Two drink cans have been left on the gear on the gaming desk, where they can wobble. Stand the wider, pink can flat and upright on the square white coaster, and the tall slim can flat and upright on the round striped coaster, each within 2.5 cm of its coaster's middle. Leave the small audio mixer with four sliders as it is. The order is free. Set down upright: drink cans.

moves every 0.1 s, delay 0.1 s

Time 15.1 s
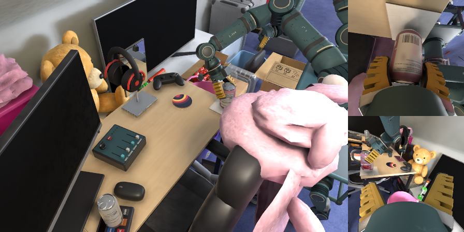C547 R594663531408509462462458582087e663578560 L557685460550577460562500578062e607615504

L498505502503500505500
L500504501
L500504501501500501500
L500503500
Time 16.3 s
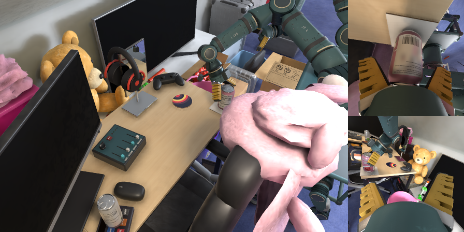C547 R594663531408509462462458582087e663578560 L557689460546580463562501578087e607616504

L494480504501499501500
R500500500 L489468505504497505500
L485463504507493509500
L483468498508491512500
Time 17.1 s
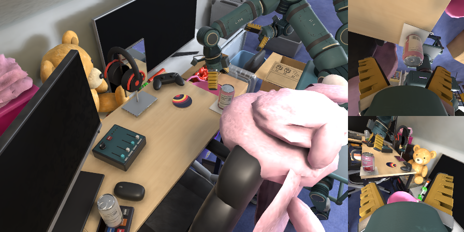C547 R594663531408509462462458582087e663578560 L546670458528595484546501589087e607600497

L483495479508489516500e494486488
L482496477507489516500
L482497475507489516500
L482499475506490516500
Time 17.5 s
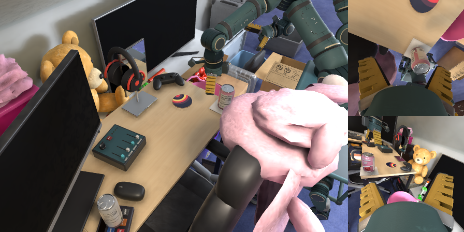C547 R594663531408509462462458582087e663578560 L539668448507600498532500595087e604594491

L481500473506490516500
L480500472505489516500e488493486
L479500471505489516500e486494486
L478501470504489516500
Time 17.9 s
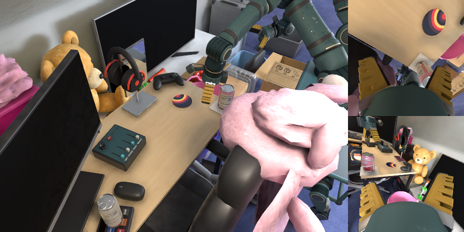C547 R594663531408509462462458582087e663578560 L531668437485599505517498599087e599590485

L477501468504489516500
L476502467503488516500
L474502465502487516500e481501482
L471503463501487515500e478506483
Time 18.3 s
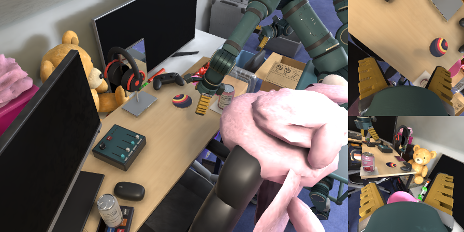C547 R594663531408509462462458582087e663578560 L521669423462592505501495600087e592588477

L467503461499486514500e475510483
L465503459498485513500e473513483
L464503456497485513500e472518484
L464503456496486511500e472522484
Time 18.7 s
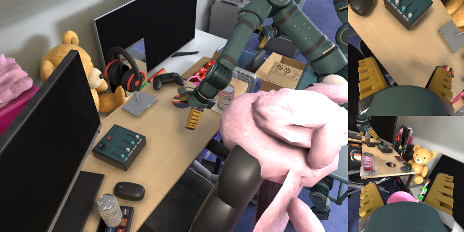C547 R594663531408509462462458582087e663578560 L507670406446584493481496598087e581594470

L464503455495486510500e473525484
L464503454494486510500e474526483
L466503454493487511500e475527483
L468501451492487512500e475530482
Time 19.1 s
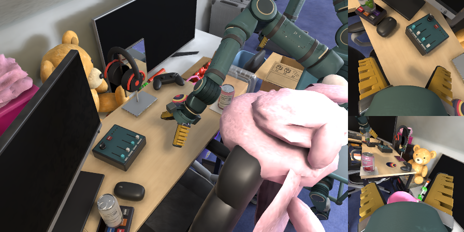C547 R594663531408509462462458582087e663578560 L492671386437574475462499592087e570604462

L471501451492489513500e477533482
L474501451491490514500e478539483
L477500452490491515500e480544485
L478500452490492516500e481551484
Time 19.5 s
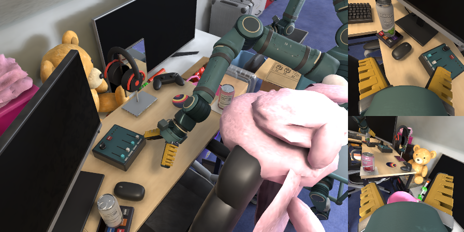C547 R594663531408509462462458582087e663578560 L482671365430557456448502585087e560619454

L478501453490494517500
L477502453490495516500
L477503456490496515500
L480504466493498511500
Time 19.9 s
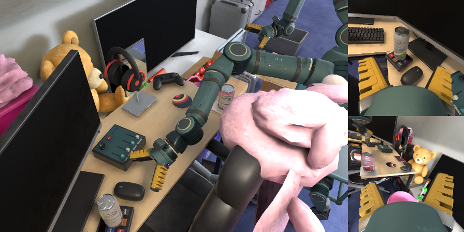C547 R594663531408509462462458582087e663578560 L473671345425534444440501580087e554640443

L483505479496499506500
L489503490498500503500
hold
hold
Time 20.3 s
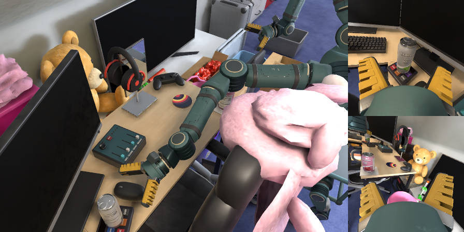C547 R594663531408509462462458582087e663578560 L468673339423527442440500580087e553646437

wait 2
L500500500
L498501497
L494501492500501500500e499505489
L486504486500502500500
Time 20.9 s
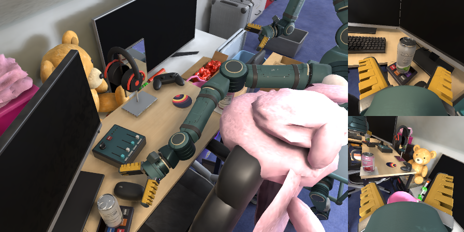C547 R594663531408509462462458582087e663578560 L468673339423527442440500580087e553647435

L478507482500503500500
L475509482500503500500
L476509483
L481507487
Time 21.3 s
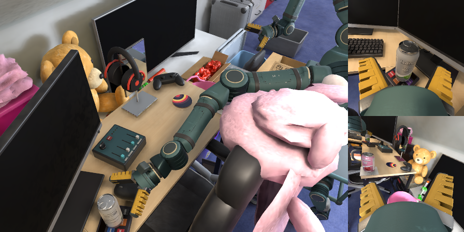C547 R594663531408509462462458582087e663578560 L459676332421528445443500582087e553649420

L485505490
L490502494
hold
hold
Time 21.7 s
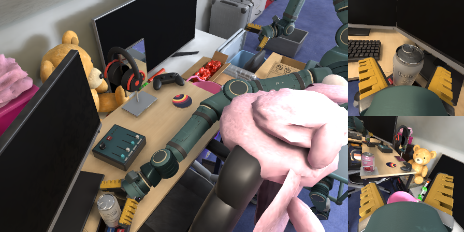C547 R594663531408509462462458582087e663578560 L454677328421527445443500582087e553649411

hold
L500500500500500500460
L500500500500500500460
L500500500500500500460
hold
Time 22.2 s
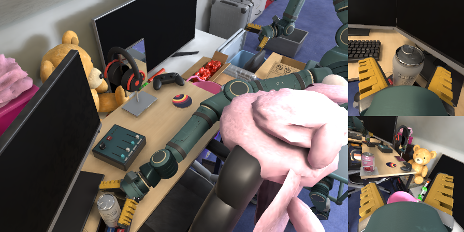C547 R594663531408509462462458582087e663578560 L454677328421527445443500582087e553649412

hold
L500500500500500500474
hold
hold
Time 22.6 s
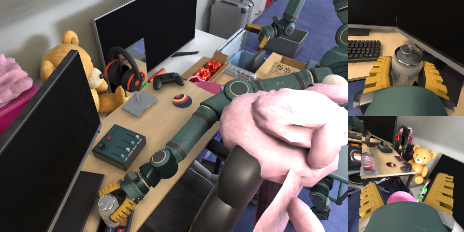C547 R594663531408509462462458582087e663578560 L454677328421527445443500582053e553649412

L500500500500500500493
L500500500500500500504
hold
hold
hold
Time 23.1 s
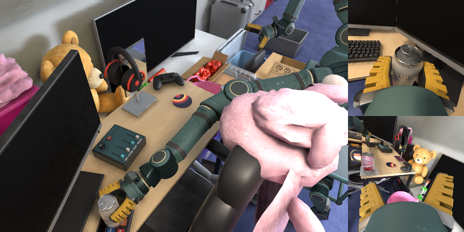C547 R594663531408509462462458582087e663578560 L454677328421527445443500582053e553649412

hold
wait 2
L500492500
L501483502500501500500
L505471511500504500500
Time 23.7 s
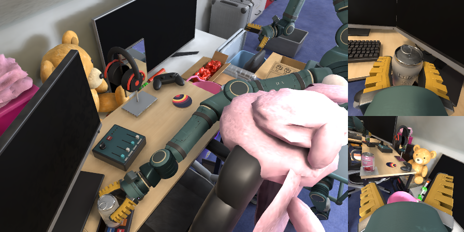C547 R594663531408509462462458582087e663578560 L454676328421528445443500582053e553646412

L511468524500506500500e496483537
L517475538501508500500e499488552
L521485548500510500500
L523492554500512501500
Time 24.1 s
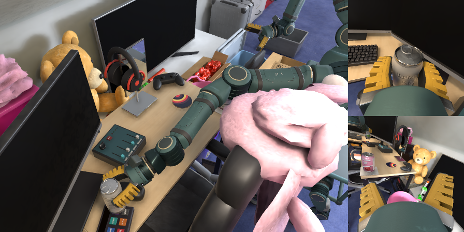C547 R594663531408509462462458582087e663578560 L459665339416528453451500587053e552641431

L524496555500513501500e508500553
L523498555500514500500e510503548
L523500554500514500500
L523500556500515500500e513484539
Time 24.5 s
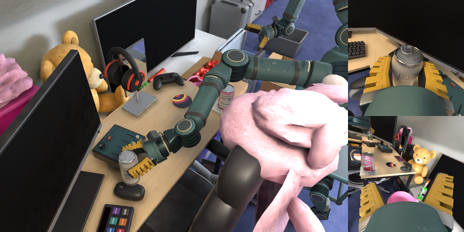C547 R594663531408509462462458582087e663578560 L469664362409528470468500595053e556640452

L523501555500516500500e514473533
L522500557500517500500e515475531
L522501555500517500500
L522501556500518500500e515491527
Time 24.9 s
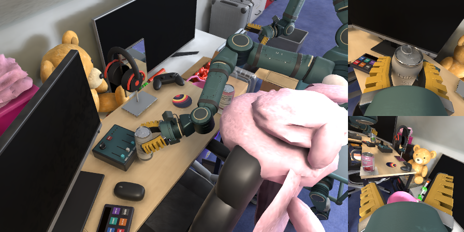C547 R594663531408509462462458582087e663578560 L478664384404527490489500599053e562632465

L522502556500518500500e516495527
L521501555500518500500e516488523
L521501556500518500500e516473516
L521500556500518500500e517464512
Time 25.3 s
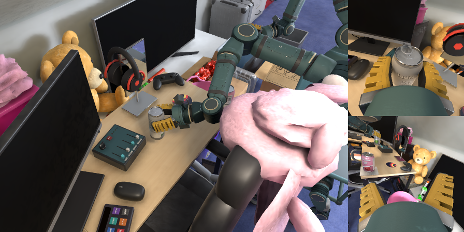C547 R594663531408509462462458582087e663578560 L486665405404527511511500599053e567629473

L521501556500518500500e517464509
L521502557500518500500
L521503557500518500500
L521504557500517500500
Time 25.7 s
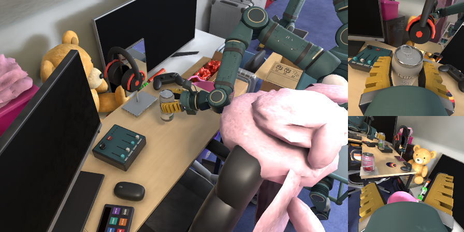C547 R594663531408509462462458582087e663578560 L495665427410527534535500594053e575616479

L521505557500517500500e519485513
L520507557500516500500e519489514
L520511554500515500500
L519518552500514499500e513495510
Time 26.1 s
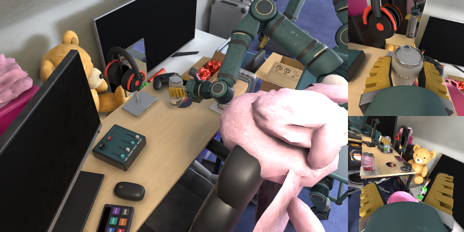C547 R594663531408509462462458582087e663578560 L504668453421527555558500582053e585611487

L516522544500511500500e508497506
L511523529500508500500e500499499
L506521515500506500500e493501494
L501512505e492500493
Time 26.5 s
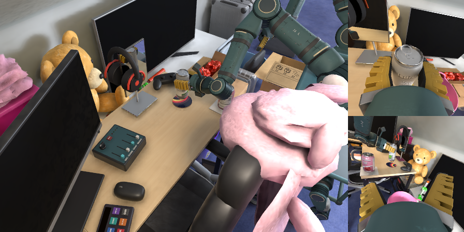C547 R594663532408509462462458582087e663578560 L510677469430527566569500573053e585610487

L500504501e496499496
hold
hold
hold
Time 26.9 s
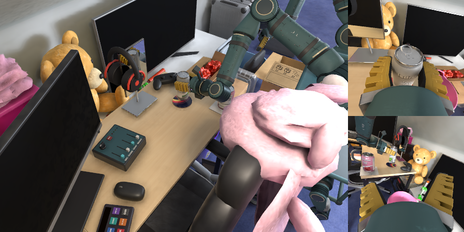C547 R594663531408509462462458582087e663578560 L510679470431527567570500571053e584610486

hold
L500503500
L500507499499500500500
L500510499
L500509500e495502496
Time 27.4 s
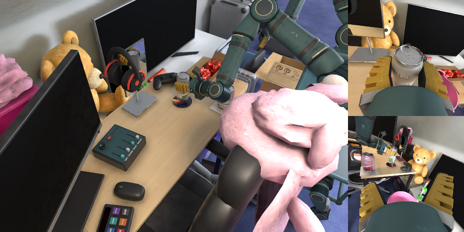C547 R594663531408509462462458582087e663578560 L510681470431528567570500571053e584612486

L501507500e494496492
L500504500e495494492
L500502500e497496495
L500502500500500500536
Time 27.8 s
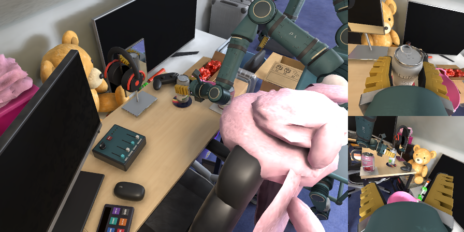C547 R594663531408509462462458582087e663578560 L510683470431528567570500572053e582611484

hold
hold
hold
hold
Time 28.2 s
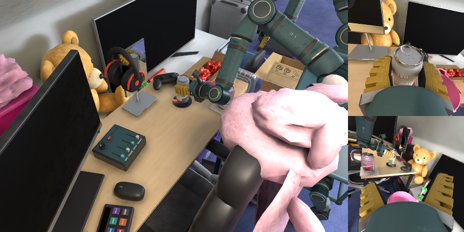C547 R594663531408509462462458582087e663578560 L510684470431527567570501572064e581611483

hold
hold
hold
L503491498
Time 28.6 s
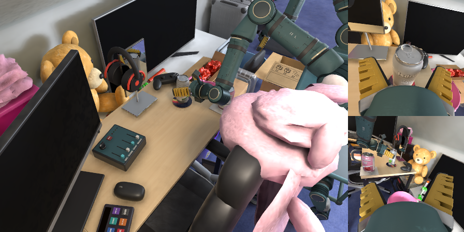C547 R594663531408509462462458582087e663578560 L510684470431528567570500572087e581611483

L506481495
L509466490e512474497
L512457487e517468496
L514452487e521464494
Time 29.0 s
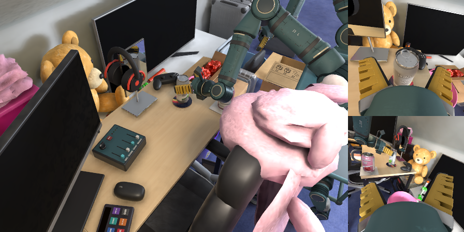C547 R594663531408509462462458582087e663578560 L513674467431528567570501572087e586601482

L514454487e522464492
L510463489e518472493
L507474492e513481495
L503487496
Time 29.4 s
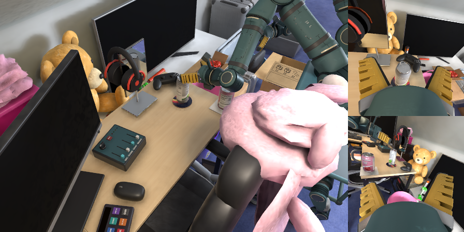C547 R594663531408509462462458582087e663578560 L518657462431528567570501572087e594589480

L501496499
hold
hold
hold
